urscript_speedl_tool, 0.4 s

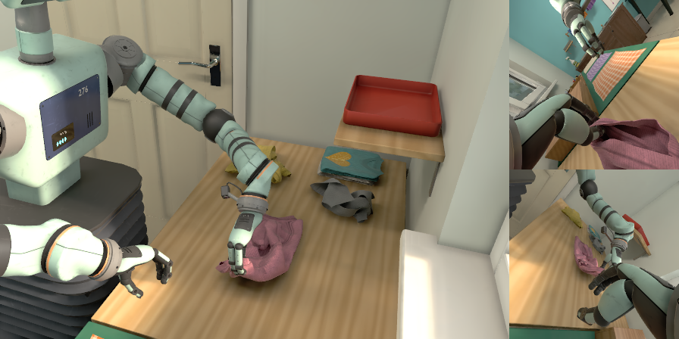R -176 583 553, 19 98 6, 72 -17 67, 33, tips 12 17 104, 18 63 105, 3 63 105. L -14 628 645, 5 98 -21, 30 18 94, 0, tips 14 -36 103, 18 -49 106, 4 -46 104. Base. Camera 723, 1 52 86, 100 -2 0

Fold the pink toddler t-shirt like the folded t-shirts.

speedl(in_tool([-0.006, -0.026, 0.000, -0.01, 0.00, -0.03]), a=5) # right
rq_move(149) # right
set_thumb([0.000, 0.000, 0.000]) # right
set_index([0.000, 0.000, 0.000]) # right
set_middle([0.000, 0.000, 0.000]) # right
speedl(in_tool([0.014, -0.046, 0.095, 0.06, -0.03, -0.01]), a=5) # left
rq_move(255) # left
set_thumb([0.000, 0.000, 0.000]) # left
set_index([0.000, 0.000, 0.000]) # left
set_middle([0.000, 0.000, 0.000]) # left
set_base([0.000, 0.000, 0.000])
